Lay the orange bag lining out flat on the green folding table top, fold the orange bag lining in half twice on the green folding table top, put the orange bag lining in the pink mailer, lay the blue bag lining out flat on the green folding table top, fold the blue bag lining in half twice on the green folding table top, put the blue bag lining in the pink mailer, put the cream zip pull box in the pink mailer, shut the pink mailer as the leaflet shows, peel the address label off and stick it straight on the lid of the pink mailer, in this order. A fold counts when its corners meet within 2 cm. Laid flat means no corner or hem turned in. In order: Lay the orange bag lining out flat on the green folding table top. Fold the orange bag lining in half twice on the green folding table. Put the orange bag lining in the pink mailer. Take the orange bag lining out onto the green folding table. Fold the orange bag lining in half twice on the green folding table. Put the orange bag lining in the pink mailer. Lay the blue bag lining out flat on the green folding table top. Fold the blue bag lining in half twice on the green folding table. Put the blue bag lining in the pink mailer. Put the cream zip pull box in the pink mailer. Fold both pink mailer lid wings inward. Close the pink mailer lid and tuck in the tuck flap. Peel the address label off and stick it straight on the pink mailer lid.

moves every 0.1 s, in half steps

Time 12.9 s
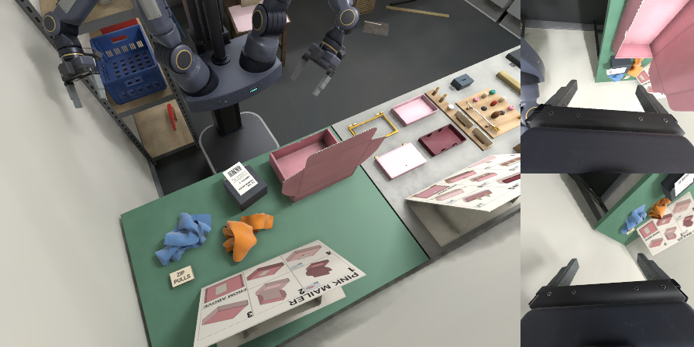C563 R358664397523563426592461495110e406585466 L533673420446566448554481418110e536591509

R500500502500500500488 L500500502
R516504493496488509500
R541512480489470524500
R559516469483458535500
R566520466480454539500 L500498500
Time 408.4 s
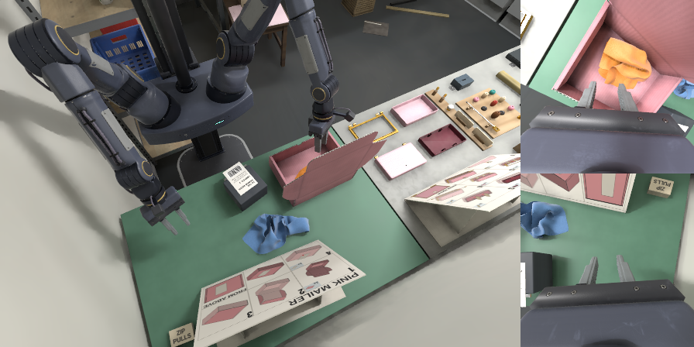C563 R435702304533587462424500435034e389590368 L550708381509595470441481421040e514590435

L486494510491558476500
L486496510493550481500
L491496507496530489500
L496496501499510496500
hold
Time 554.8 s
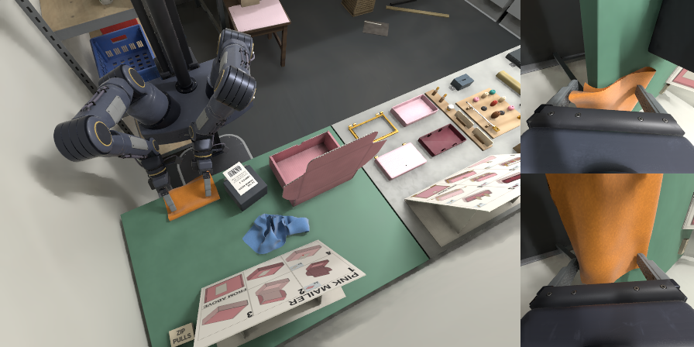C563 R411740339526577442534436431109e396626338 L441740353499574433535437430108e481630378

hold
hold
hold
hold
Re523500506
Re554498514
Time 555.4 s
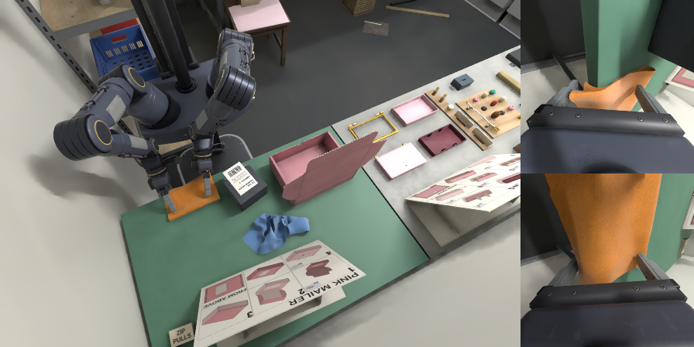C563 R411740339526577442534436431109e397625338 L441739353499574432535437431108e481630378

Re574498521 L502498502
Re577502526
Re579504528
R500500502e574508529
R500504502e550514520 L500504502
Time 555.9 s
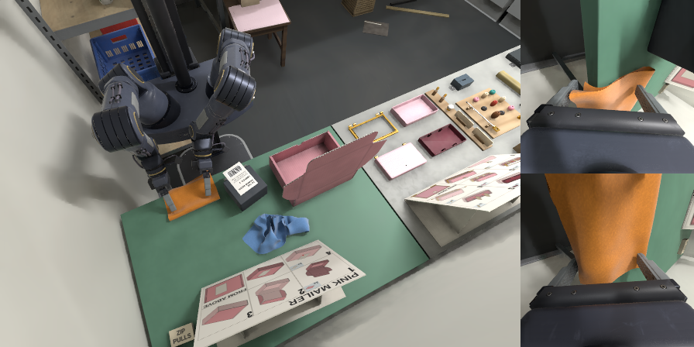C563 R411740339526577442534436431109e417626344 L441739354499574432535437431108e481630378

R499510504e520520503 L499510504
R499512504e505522495 L497514504
R499512504 L497512504
R497508508 L497508508
R494504513 L496504514
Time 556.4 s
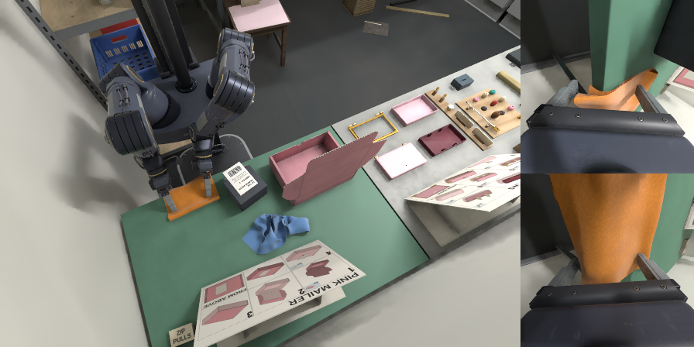C563 R411742339527576441533435431109e420630344 L441742354499573432535436431108e480633377

R494498511 L496496512
R497490508 L499488508
R502484498500500500500 L502484498500502500500
R505482493498500500500 L503486494
R505482493 L503486494
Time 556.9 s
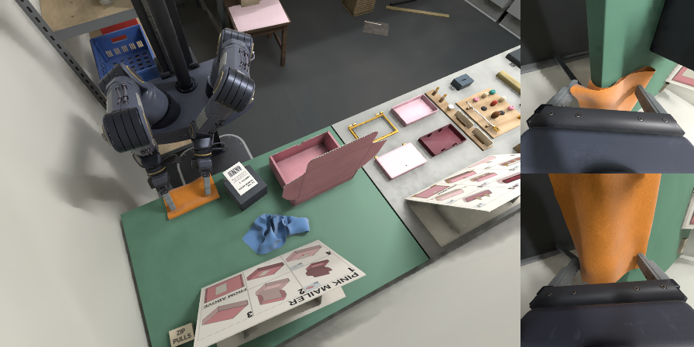C563 R411740339527576441533435431109e419627345 L441740354499573432534436431108e480631378

R503482496 L503482496
R500480500 L502480500
R500480502502500500500 L500480502502498500500
R500486502
L500494502500500500500
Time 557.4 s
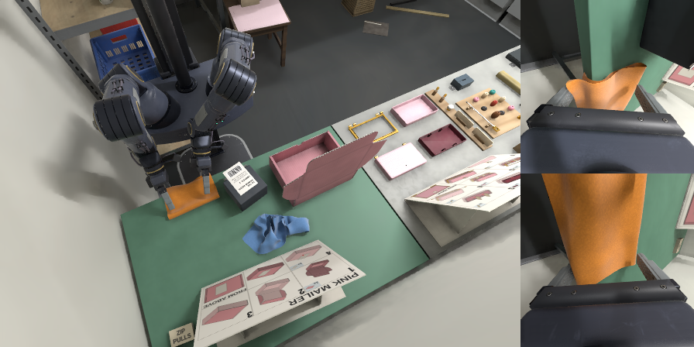C563 R411736339526577442534436431109e417620348 L441735354499574433535437431108e481626380

hold
hold
hold
L499490504
L499482506
L497476506
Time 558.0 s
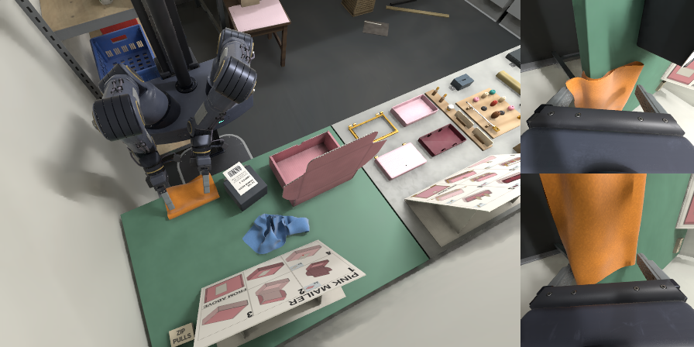C563 R411736339526577442534436431109e417620348 L441734354499574432535437431108e481625381

L497478506
L499476504
L502478502
L502476498
L502480498
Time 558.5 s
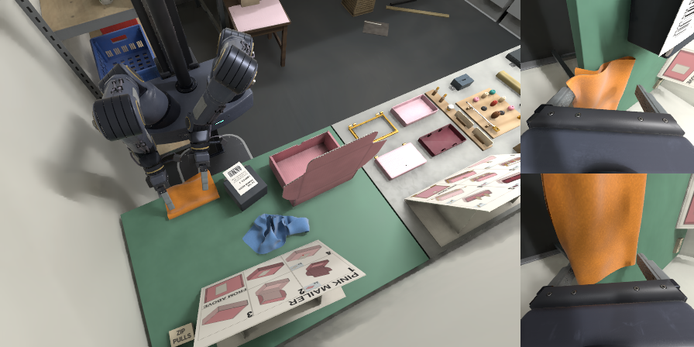C563 R411736339526577442534436431109e417620348 L441728354499574432535437431108e482619384

L503480494
L505484495
L503490494
hold
hold
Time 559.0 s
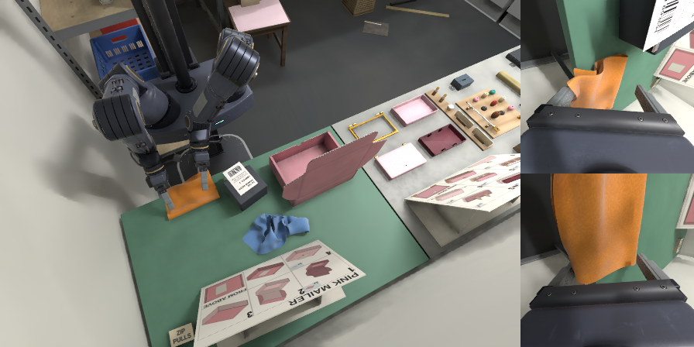C563 R411736339526577442534436431109e417620348 L441725353499574432535437430108e483616386

hold
R499500504
R497504510504500503500 L499496504
R493508517507500505500 L499492504502500500500
R491508521509500505500 L499490506
R490510523509500505500 L499488506504500503500
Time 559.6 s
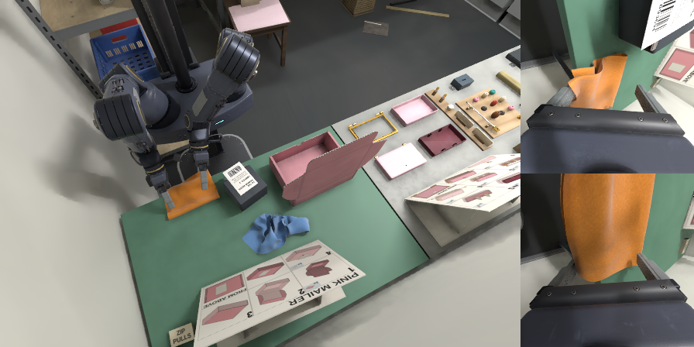C563 R410737341524580445535440428109e418620348 L441724353499574433535438430108e483614387

R489510523508500503500 L499488506
R490510523508500503500 L499486506504500503500
hold
R499500506
L500500502
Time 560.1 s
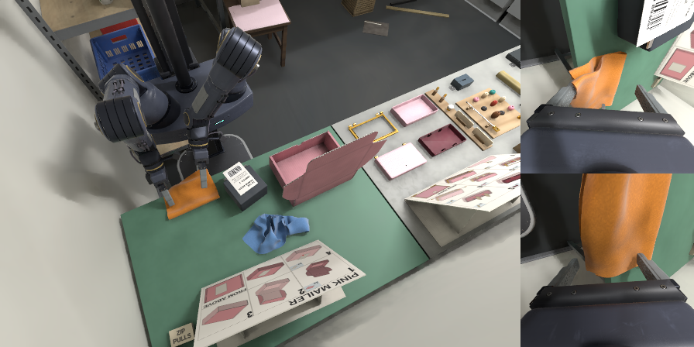C563 R408739345523583449537444425109e418621347 L441722354497576435536440428108e485612389

hold
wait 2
R505502491494500497500
R511504479489500494500
R514504474487500494500
R511496477488500496500
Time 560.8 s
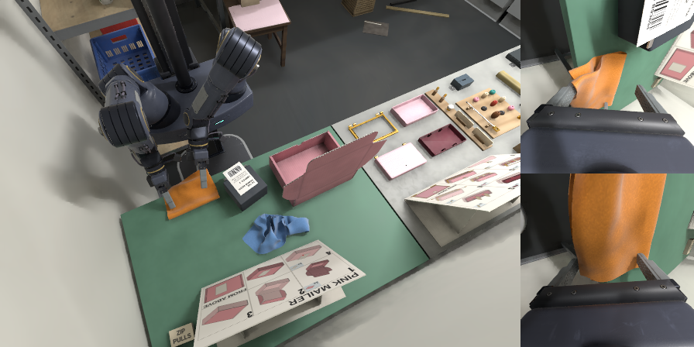C563 R410740341525579444535439429109e419625346 L441722354497576435536440428108e485612389

R508488485492500497500
R505480493
R502476498
R502474500
R500474502
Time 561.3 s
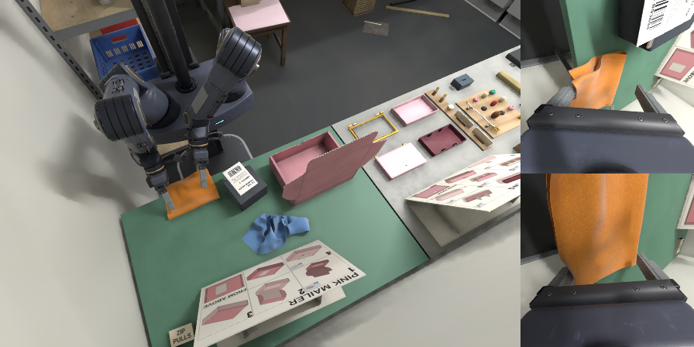C563 R411735339526577442534436431109e418620348 L441722354497576435536440428108e485612389

R500472502
R500472502
R500472500
R500474500502500500500
R500474502
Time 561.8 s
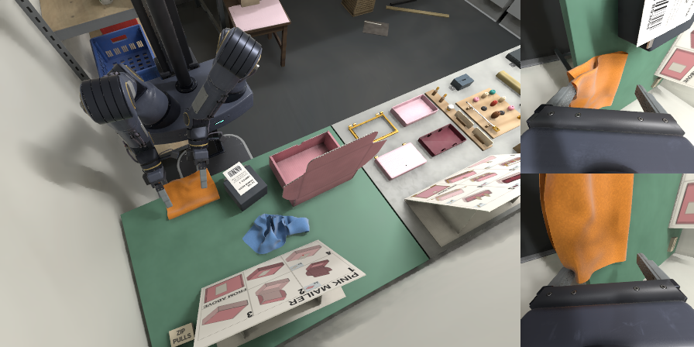C563 R411729339526577442534437430109e414610353 L441722354497576435536440428108e485612389

R500476500
R500480500
R502488500
R502494500
hold
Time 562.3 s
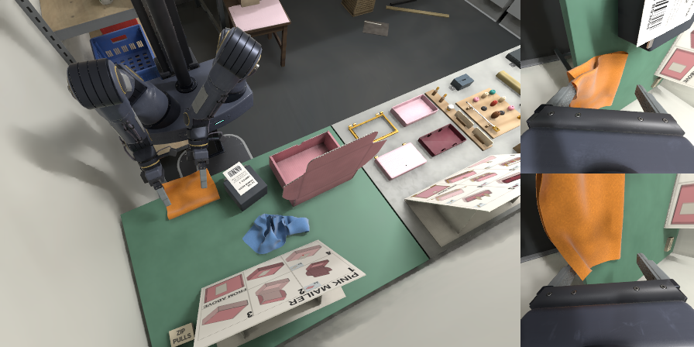C563 R411725338526578443534437430109e411604357 L441722354497576435536440428108e485612389

hold
R500500502500500502490
hold
R500498502500500500500
hold
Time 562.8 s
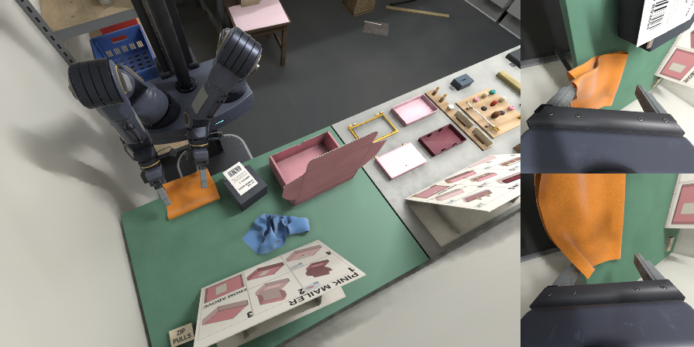C563 R411725338526578443534437430099e411604358 L441722354497576435536440428108e485612389

R500498502500500500490
R499502504
R499504506500500500490
R497506510
R497504510500500500490
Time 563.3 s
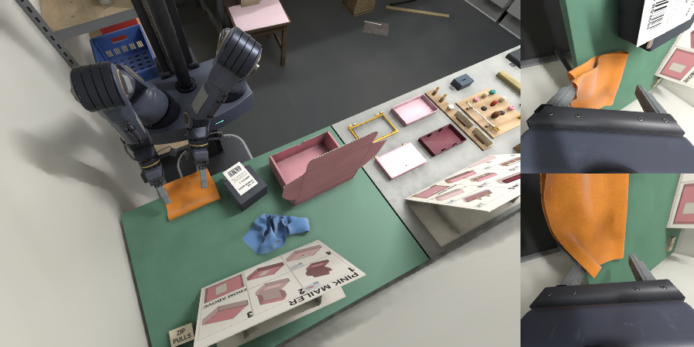C563 R411726339526578443534437430072e412605357 L441722354497576435536440428108e485612389

R497504510
R497506510500500500490
R497508510
R497506510500500500490
R497506510
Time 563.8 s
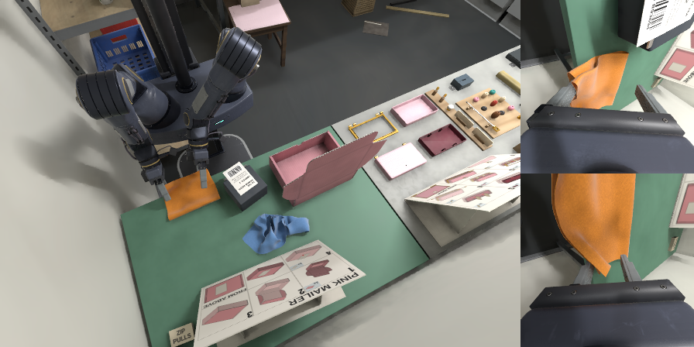C563 R410728341525578443534438430049e413609354 L441722354497576435536440428108e485612389

R497506510500500500490
R497506510
R497506510500500500490
R497506510
R497506510500500500490
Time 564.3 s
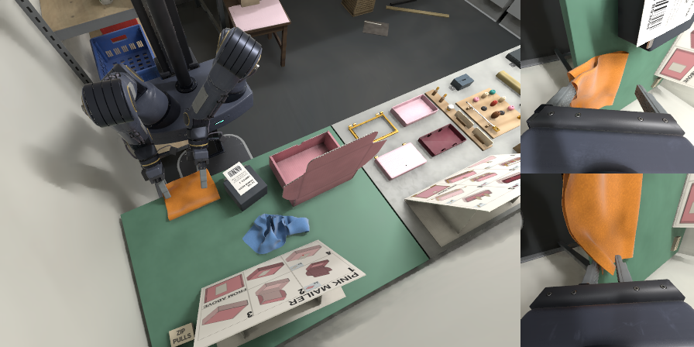C563 R409730343525578443534438430021e415613352 L441722354497576435536440428108e485612389

R497506508
R497506510498500500491
R497504510
R497506510500500500497
R497506510
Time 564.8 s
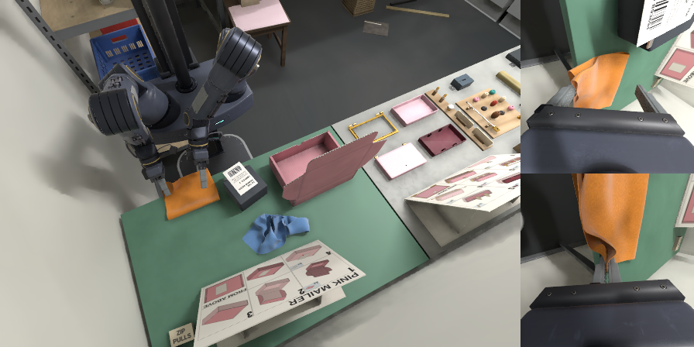C563 R408731345526578443534437430004e416617349 L441722354497576435536440428108e485612389

R497506510500500500505
R497504508
hold
R497502504
R500500502500500500495
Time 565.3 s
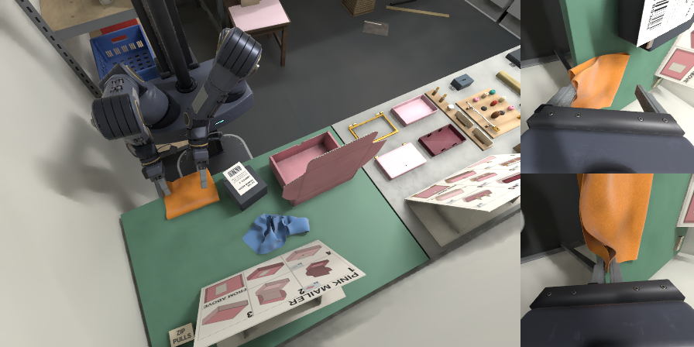C563 R407732346526578443534437430008e417620348 L441722354497576435536440428108e485612389

hold
hold
hold
hold
hold
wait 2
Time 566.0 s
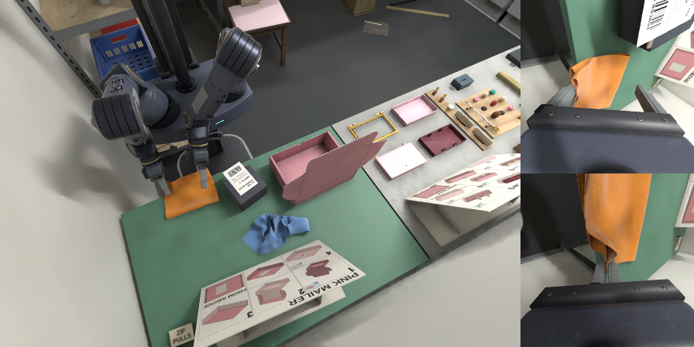C563 R408732346526577442534437431004e417620348 L441722354497576435536440428108e485612389

R493498503506500503500 L492504515504500503500
R490492502508500503500 L482510528510500503500
R486490502508500503500 L475514533511500506500
R485492504506500503500 L475514531511500506500
R486494502504500503500 L477518529511500506500
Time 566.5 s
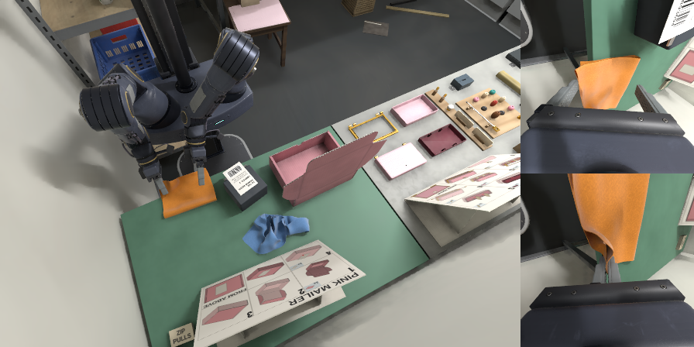C563 R405730346525580446535440428004e412614350 L437725360495580441538447424108e483613388

R488494502504500503500 L478520525509500505500
R490496500 L484526514506500503500
R493498503 L491532505
R496498501 L496536499
R496498501 L498534498498500500500
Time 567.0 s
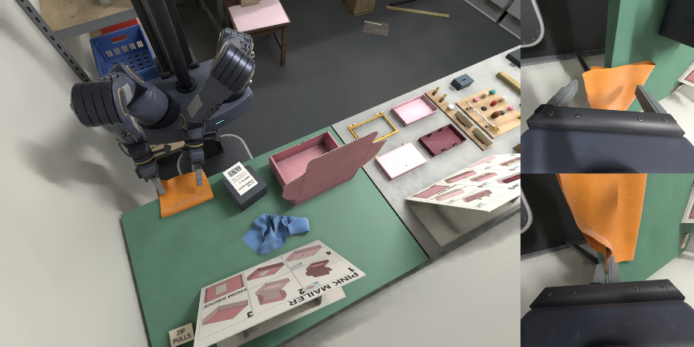C563 R403729346524581447536442427003e410611350 L433732362493583445539451422108e480620383

L498520498
hold
hold
hold
hold
L505508493492500497500
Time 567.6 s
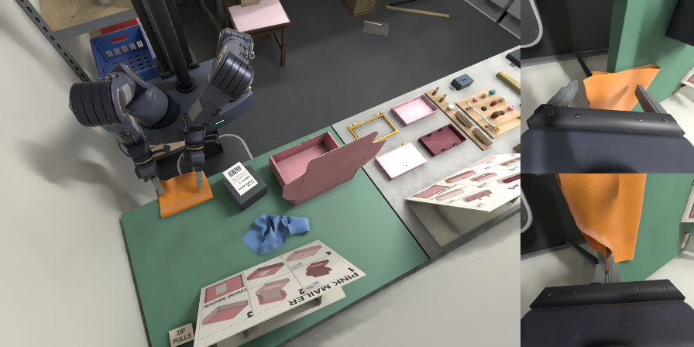C563 R403729346524581447536442427003e409611350 L433735362493582443539450423108e479623381

L509518483487500492500
L511522477485500492500
L514516476485500494500
L516512474487500494500
L516504474489500494500
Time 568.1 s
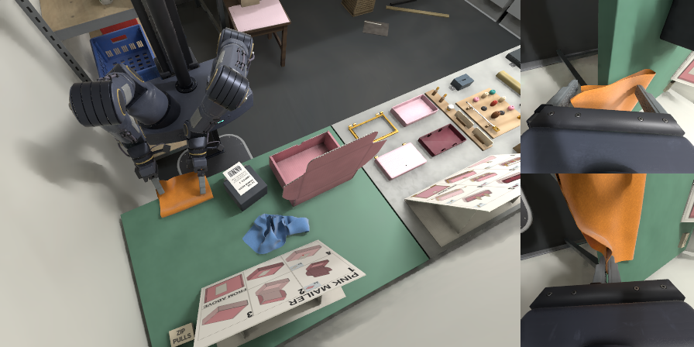C563 R403729346524581447536442427003e409611350 L436740355498575434535438429108e476630378

L511492479490500497500
L508482487
L505476495
L502474498502500500500
L500472500
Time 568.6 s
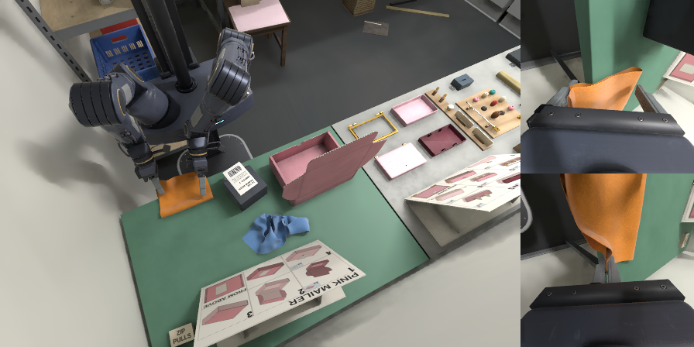C563 R403729346524581447536442427003e409611350 L437735352499573432534436431108e477626380

L500472500502500500500
L500472502
L500474502502500502500
L500474502
L502474500502500500500
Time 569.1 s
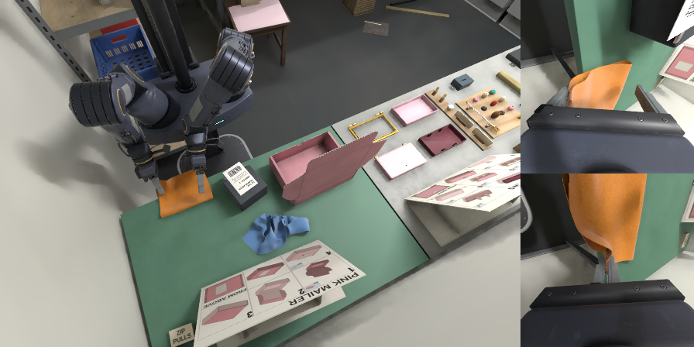C563 R403729346524581447536442427003e409611350 L437728352498574433535438430108e480619383

L502476498502500500500
L503480496
L502488498
hold
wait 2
L500498502500500500490
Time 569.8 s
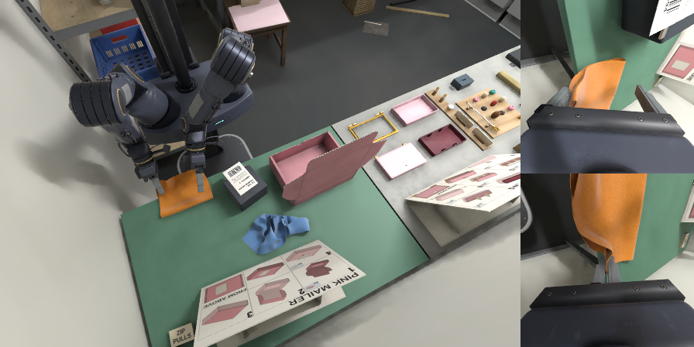C563 R403729346524581447536442427003e409611350 L438725351498575434535438430108e481615386

hold
hold
hold
L502500502500500500490
L499502506
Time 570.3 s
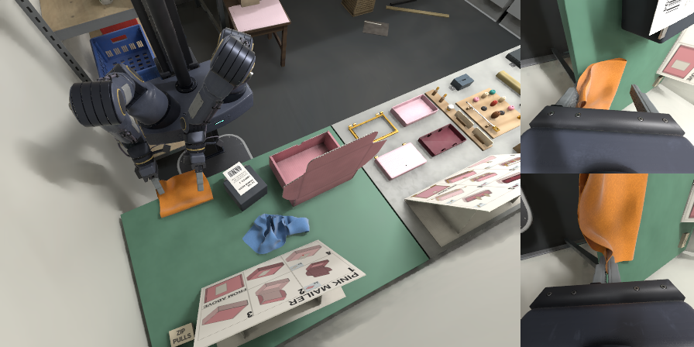C563 R403729346524581447536442427003e409611350 L438725351498575434535438429088e481615386

L499506508500500500490
L497506510
L497506510500500500490
L495506509
L497506510500500500490
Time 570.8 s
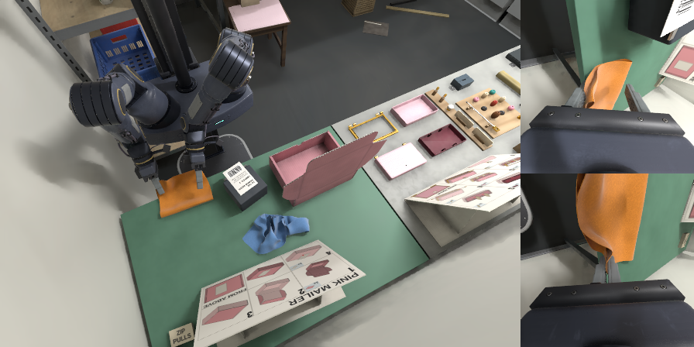C563 R403729346524581447536442427003e409611350 L437727353498575434535439429061e480617385

L497506510
L497506510500500500490
L495504509
L497504510498500500490
L497506510
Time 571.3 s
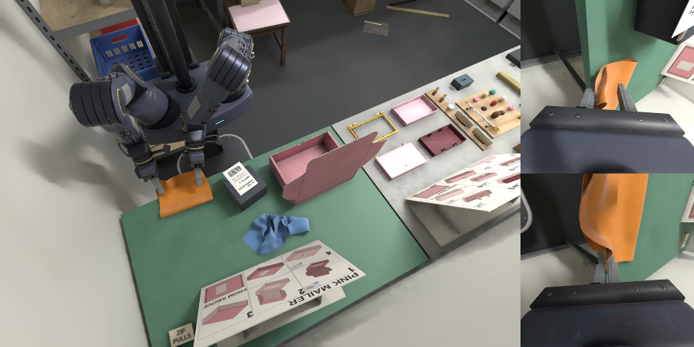C563 R403729346524581447536442427003e409611350 L436729355498575433535438430038e478619383

L497506508500500500491
L497506508
L497506510500500500489
L497506510
L497506510500500500491
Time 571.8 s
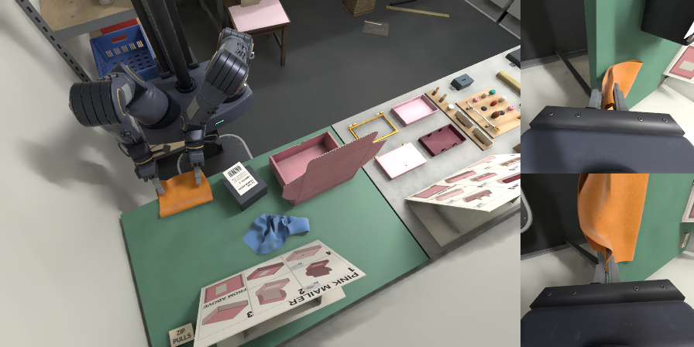C563 R403729346524581447536442427003e409611350 L435730357498575434535438429010e476621382

L497506510
L497506510
L497506510
L497504508
L499502506
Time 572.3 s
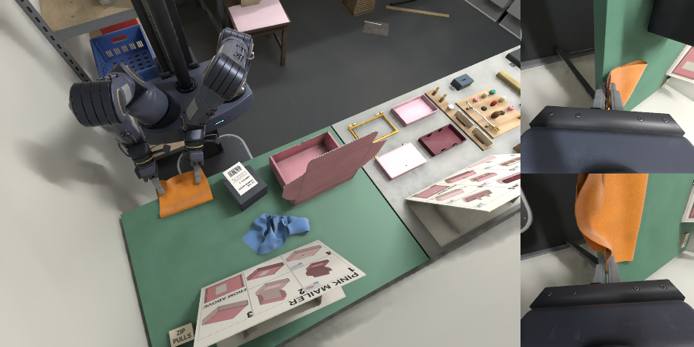C563 R403729346524581447536442427003e409611350 L434732359498575434535438429007e475623381

hold
hold
L500498502500500500495
hold
hold
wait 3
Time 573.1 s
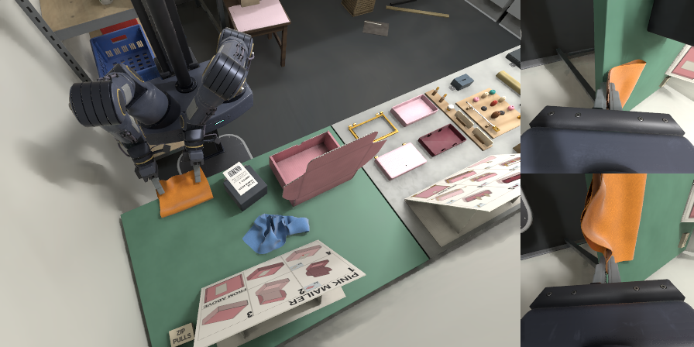C563 R403729346524581447536442427003e409611350 L434732359498575434535438429003e475623381

R502488498 L502486500504500503500
R505476495504500503500 L505470497509500505500
R505466493506500503500 L507458493511500506500
R505464491506500503500 L507454491511500506500
R506460489507500505500 L505452491513500506500
